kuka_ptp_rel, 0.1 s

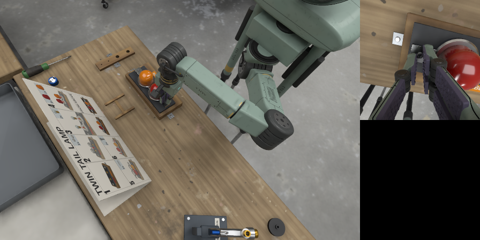R joints -42 109 71 120 64 96 -89, 578 -145 934, 0 0 -100, 13 -99 0, 8. Torso joints 578. Camera 917 151 1714, -37 -23 -90, -71 69 11

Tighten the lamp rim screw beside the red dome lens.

PTP_REL {A1 0.38, A2 -1.41, A3 -0.67, A4 0.23, A5 0.85, A6 1.23, A7 12.12}
GRIP(0.0)
SET_torso({t1 1.0})
